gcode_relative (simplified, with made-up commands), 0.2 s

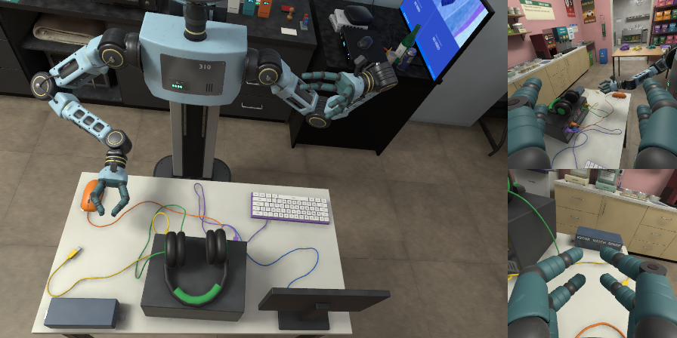R 504 -210 139, 97 2 -23, 7 -98 20, 18, tips 19 -18 130, 19 16 129, -19 17 129, -19 -16 129. L 295 343 483, 40 -91 -7, -91 -39 -14, 112, tips 19 66 131, 19 -66 131, -19 -66 131, -19 66 131. Base. Camera 959 55 1084, -56 15 -82, 2 99 17

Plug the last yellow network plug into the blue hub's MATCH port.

T1 G91 G1 X2.9 Y-2.9 Z2.2 A-8.4 B-2.5 C6.7 S25.6
T1 M100 (thumb) 0.0 -3.2 1.5
T1 M100 (index) 0.0 6.0 2.6
T1 M100 (middle) 0.0 5.3 2.2
T1 M100 (ring) 0.0 -5.8 2.5
